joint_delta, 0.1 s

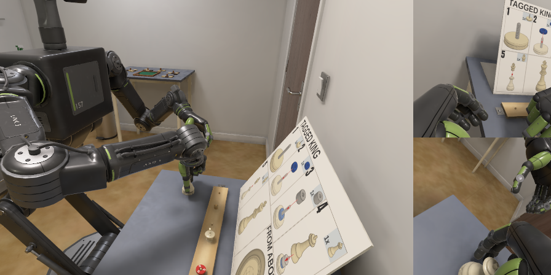R joints 73 38 -82 89 108 -65 -59, 459 -90 34, 0 0 -100, -20 98 0, 36, tips 15 21 125, 24 72 126, 6 72 125, -10 40 66, -22 39 60. L joints 13 25 -18 127 40 -67 61, 448 58 97, 7 -78 -62, -100 -9 0, 42, tips 15 -19 124, 21 -75 125, 4 -75 125, -12 -76 122, -28 -78 109. Torso joints 413. Base. Camera 627 -681 481, -17 89 -43, 98 20 2

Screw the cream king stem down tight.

R516409499365562320226501t500500500m500500500r500500499l500500500 L498500500500500502499501t500500500i500500500m500501500r500499500l500500500 B500500500
